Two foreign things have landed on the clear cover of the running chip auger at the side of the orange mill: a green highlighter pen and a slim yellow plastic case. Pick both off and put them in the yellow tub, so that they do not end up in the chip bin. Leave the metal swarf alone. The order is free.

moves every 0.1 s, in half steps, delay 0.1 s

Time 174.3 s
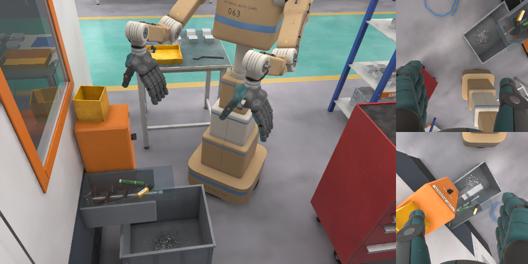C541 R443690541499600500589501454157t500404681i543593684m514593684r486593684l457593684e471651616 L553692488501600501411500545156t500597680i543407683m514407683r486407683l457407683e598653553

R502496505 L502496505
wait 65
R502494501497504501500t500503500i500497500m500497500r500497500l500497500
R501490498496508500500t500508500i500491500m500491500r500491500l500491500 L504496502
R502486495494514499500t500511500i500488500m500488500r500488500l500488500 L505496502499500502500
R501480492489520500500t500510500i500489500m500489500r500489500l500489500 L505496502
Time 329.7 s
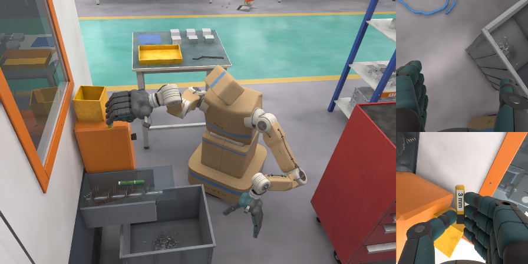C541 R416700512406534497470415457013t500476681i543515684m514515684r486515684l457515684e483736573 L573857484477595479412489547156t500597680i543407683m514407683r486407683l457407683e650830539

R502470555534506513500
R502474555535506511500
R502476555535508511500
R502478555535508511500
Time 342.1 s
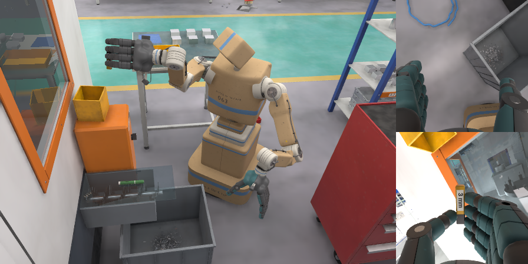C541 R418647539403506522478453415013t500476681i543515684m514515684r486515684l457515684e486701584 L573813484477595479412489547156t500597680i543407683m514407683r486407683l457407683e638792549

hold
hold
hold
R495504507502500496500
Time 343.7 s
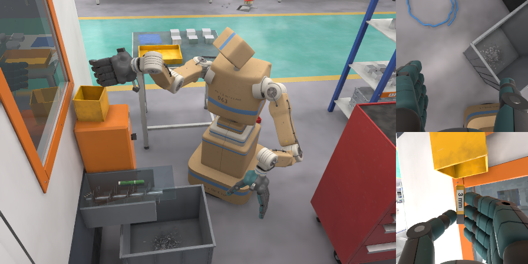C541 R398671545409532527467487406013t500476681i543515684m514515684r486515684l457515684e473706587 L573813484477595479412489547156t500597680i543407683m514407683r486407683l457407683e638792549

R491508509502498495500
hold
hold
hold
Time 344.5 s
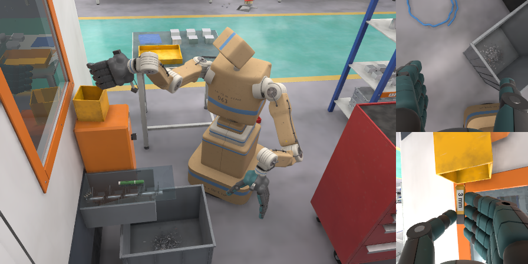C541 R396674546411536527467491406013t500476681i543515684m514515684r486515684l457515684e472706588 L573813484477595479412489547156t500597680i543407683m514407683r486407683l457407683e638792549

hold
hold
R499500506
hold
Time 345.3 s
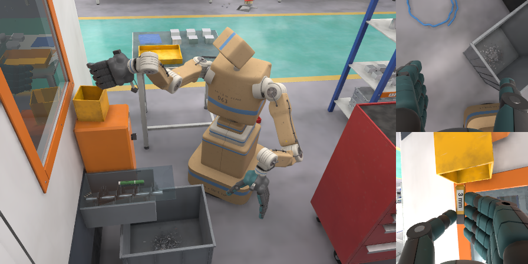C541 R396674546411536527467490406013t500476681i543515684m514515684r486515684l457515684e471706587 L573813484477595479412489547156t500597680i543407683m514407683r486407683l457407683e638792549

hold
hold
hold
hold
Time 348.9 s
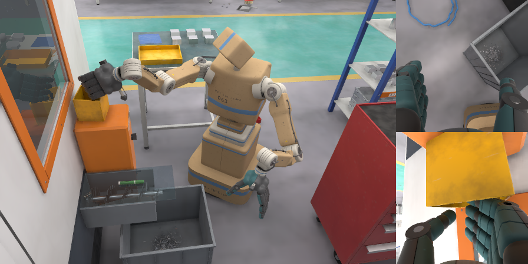C541 R383693550418549529461490408021t500473681i543519684m514519684r486519684l457519684e462711591 L573813484477595479412489547156t500597680i543407683m514407683r486407683l457407683e638792549

Rt500501499
hold
hold
hold
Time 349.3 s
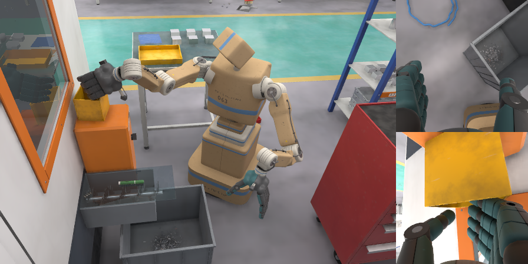C541 R383693550418549529461490408026t500472681i543524684m514524684r486524684l457524684e462711591 L573813484477595479412489547156t500597680i543407683m514407683r486407683l457407683e638792549

hold
hold
hold
hold
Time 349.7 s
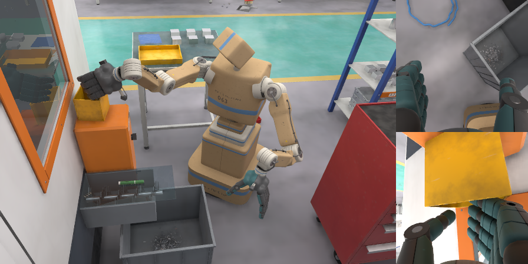C541 R383693550418549529461490408026t500473680i543524684m514524684r486524684l457524684e462711591 L573813484477595479412489547156t500597680i543407683m514407683r486407683l457407683e638792549

hold
hold
hold
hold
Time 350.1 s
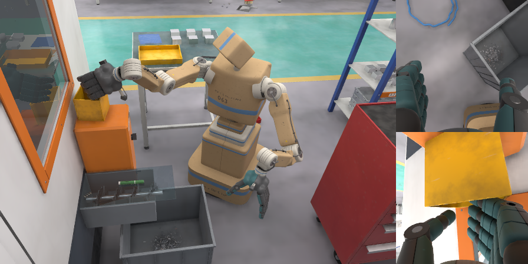C541 R383693550418549529461490408026t500473680i543524684m514524684r486524684l457524684e462711591 L573813484477595479412489547156t500597680i543407683m514407683r486407683l457407683e638792549

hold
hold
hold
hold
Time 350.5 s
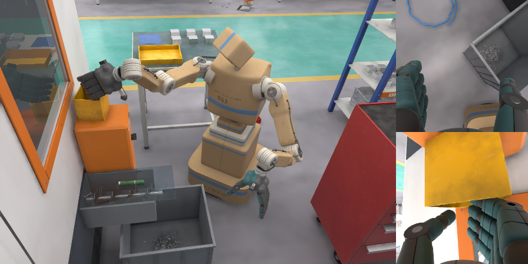C541 R383693550418549529461490408026t500473680i543524684m514524684r486524684l457524684e462711591 L573813484477595479412489547156t500597680i543407683m514407683r486407683l457407683e638792549

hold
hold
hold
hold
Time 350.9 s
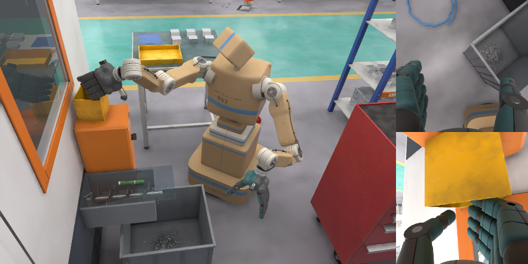C541 R383693550418549529461490408026t500473680i543524684m514524684r486524684l457524684e462711591 L573813484477595479412489547156t500597680i543407683m514407683r486407683l457407683e638792549

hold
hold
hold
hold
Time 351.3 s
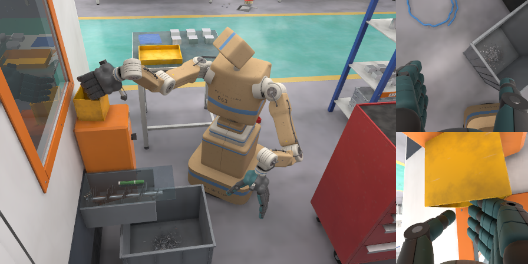C541 R383693550418549529461490408026t500473680i543524684m514524684r486524684l457524684e462711591 L573813484477595479412489547156t500597680i543407683m514407683r486407683l457407683e638792549

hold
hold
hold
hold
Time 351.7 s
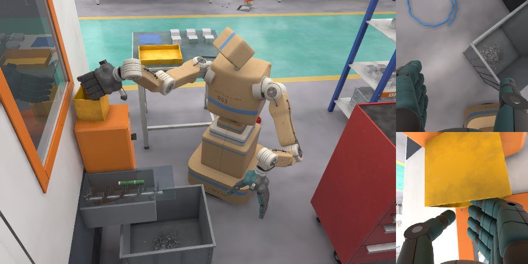C541 R383693550418549529461490408026t500473680i543524684m514524684r486524684l457524684e462711591 L573813484477595479412489547156t500597680i543407683m514407683r486407683l457407683e638792549

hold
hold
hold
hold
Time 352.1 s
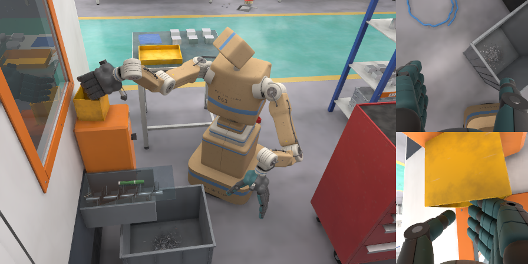C541 R383693550418549529461490408026t500473680i543524684m514524684r486524684l457524684e462711591 L573813484477595479412489547156t500597680i543407683m514407683r486407683l457407683e638792549

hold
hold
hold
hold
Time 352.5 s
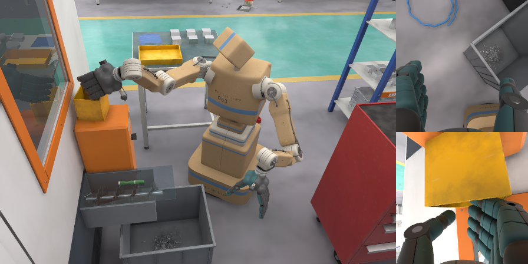C541 R383693550418549529461490408026t500473680i543524684m514524684r486524684l457524684e462711591 L573813484477595479412489547156t500597680i543407683m514407683r486407683l457407683e638792549

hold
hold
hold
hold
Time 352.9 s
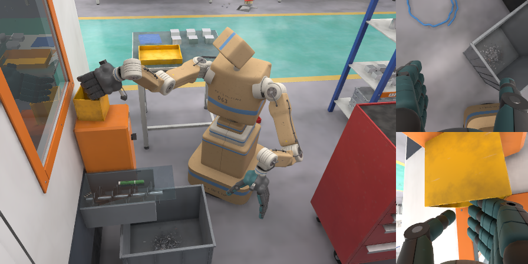C541 R383693550418549529461490408026t500473680i543524684m514524684r486524684l457524684e462711591 L573813484477595479412489547156t500597680i543407683m514407683r486407683l457407683e638792549

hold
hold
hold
R503494503496502500500
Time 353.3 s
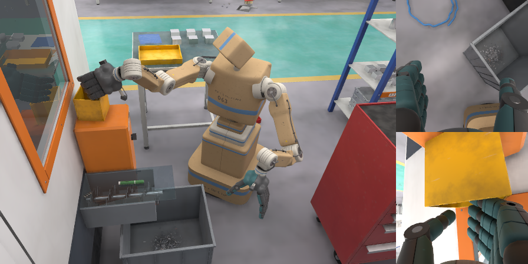C541 R383693550418549529461490408026t500473680i543524684m514524684r486524684l457524684e462711591 L573813484477595479412489547156t500597680i543407683m514407683r486407683l457407683e638792549

R506490501490502502500
R512486499484504502500
R513486495478506501500
R517480492472508503500
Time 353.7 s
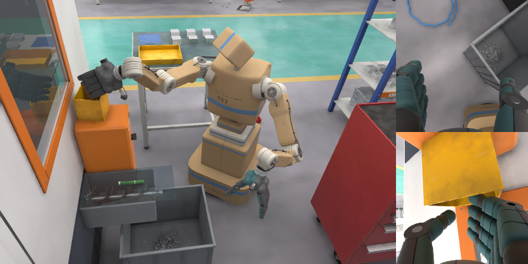C541 R384691549418550527460483410026t500473680i543524684m514524684r486524684l457524684e463709591 L573813484477595479412489547156t500597680i543407683m514407683r486407683l457407683e638792549

R522478490468510503500t500498500i500503499m500503499r500503499l500503499
R524480486466510503500t500496500i500504499m500504499r500504499l500504499
R526482485464510502500i500504500m500504500r500504500l500504500
R526484485464510502500
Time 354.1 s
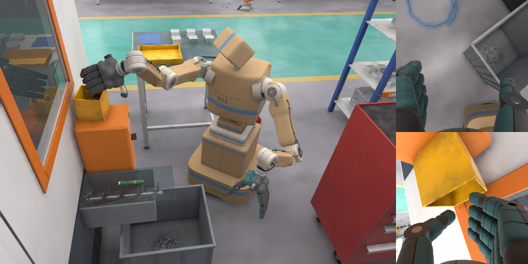C541 R389686544419554520453459422030t500471680i543526683m514526683r486526683l457526683e467702591 L573813484477595479412489547156t500597680i543407683m514407683r486407683l457407683e638792549

R526486485467512501500
R527490483468512499500
R529492484466512498500
R531496483466514498500
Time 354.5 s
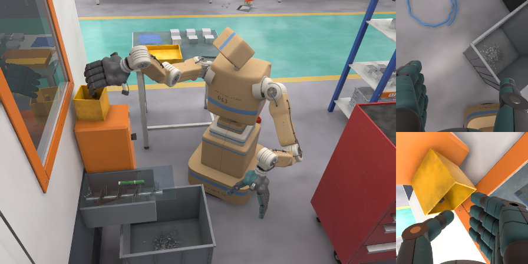C541 R395684539420559513447441440033t500469680i543528684m514528684r486528684l457528684e471697591 L573813484477595479412489547156t500597680i543407683m514407683r486407683l457407683e638792549

R531500483466514498500
R532504481467514496500
R532506481467516494500
R535508480467516494500
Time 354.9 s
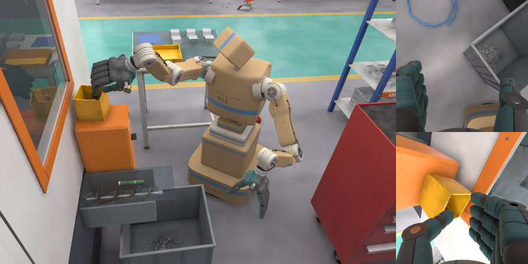C541 R402685533423563506440429463034t500469680i543528684m514528684r486528684l457528684e474695590 L573814484477595479412489547156t500597680i543407683m514407683r486407683l457407683e638792549

R536512479469516495500
R536518477470516493500
R538520479469516491500
R538524479469518491500
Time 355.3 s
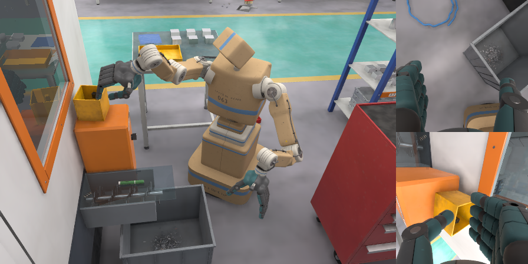C541 R410688526426567500433426489034t500469680i543528684m514528684r486528684l457528684e478695589 L573813484477595479412489547156t500597680i543407683m514407683r486407683l457407683e638792549

R538528478472518490500
R541532477472520490500
R540534478473520488500
R538540478473520486500
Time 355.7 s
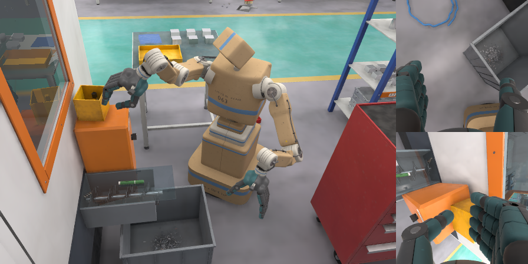C541 R419694519431572496428432516034t500469680i543528684m514528684r486528684l457528684e481696587 L573813484477595479412489547156t500597680i543407683m514407683r486407683l457407683e638792549

R536542479473522486500
R538546479475522487500
R538548479476522485500
R535550480477522483500
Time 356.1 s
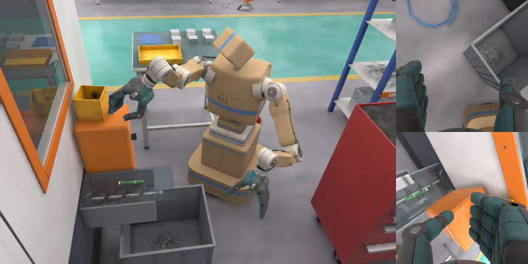C541 R426703513437577493427443537034t500469680i543528684m514528684r486528684l457528684e482699585 L573813484477595479412489547156t500597680i543407683m514407683r486407683l457407683e638792549

R532552481477522483500
R532556481479524484500
R530558482481524483500
R528556486482524481500
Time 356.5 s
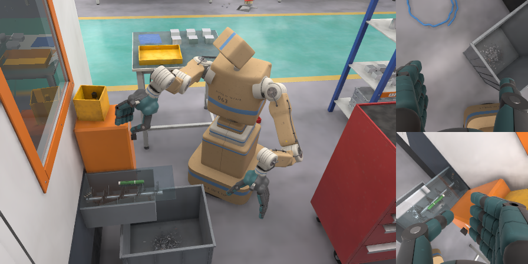C541 R433715507445583490430460559034t500469680i543528684m514528684r486528684l457528684e484704583 L573813484477595479412489547156t500597680i543407683m514407683r486407683l457407683e638792549

R525560489482526481500
R520562489482526481500
R517560490483524479500
R515558496485526480500
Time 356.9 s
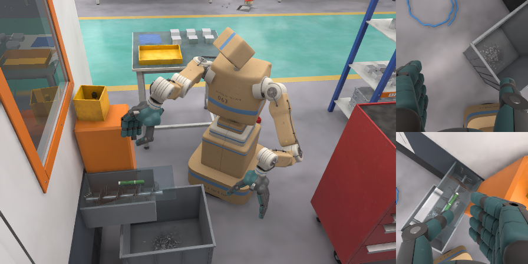C541 R439730501456589488440481578034t500469680i543528684m514528684r486528684l457528684e483711582 L573813484477595479412489547156t500597680i543407683m514407683r486407683l457407683e638792549

R512558497487526481500
R508560497487526479500
R504558502488528477500
R500556504490528478500
